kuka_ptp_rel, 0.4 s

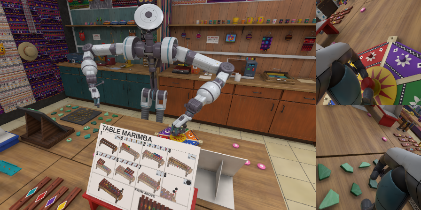R joints 17 89 -42 128 64 -27 3, 421 -350 915, 1 0 -100, 74 67 0, 31, tips 24 22 136, 24 94 137, 9 54 93. L joints 10 76 -31 111 76 -33 -18, 486 414 839, -1 1 -100, -77 64 1, 13, tips 24 -34 133, 26 -80 136, 8 -56 79. Torso joints 560. Base. Camera 1439 609 1536, -85 -32 -43, -35 94 1

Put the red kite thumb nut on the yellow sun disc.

R: PTP_REL {A1 0.07, A2 -0.09, A3 0.07, A4 0.01, A5 -0.01, A6 -0.17, A7 0.02}
R: GRIP(31.3)
L: PTP_REL {A1 3.65, A2 -2.06, A3 -0.98, A4 -4.04, A5 14.31, A6 -6.59, A7 -23.78}
L: GRIP(0.0)
